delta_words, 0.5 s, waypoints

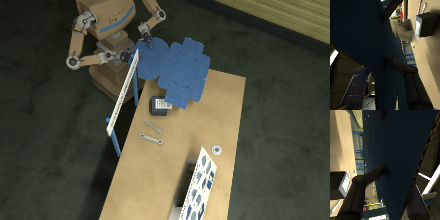R -81 1480 1128, 94 -23 -26, -20 -97 13, 0, tips 0 -6 145, 0 7 146. L -15 1485 1227, 27 -18 -95, 21 97 -13, 0, tips 0 6 145, 0 -7 146. Base. Camera 2525, 5 89 45, 100 -6 0

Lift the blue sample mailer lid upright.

R right 1 near 1 tipaway 0t500521489i500458464 L right 1 down 1 near 1 tipaway 0t500477488i500542465 B595509498
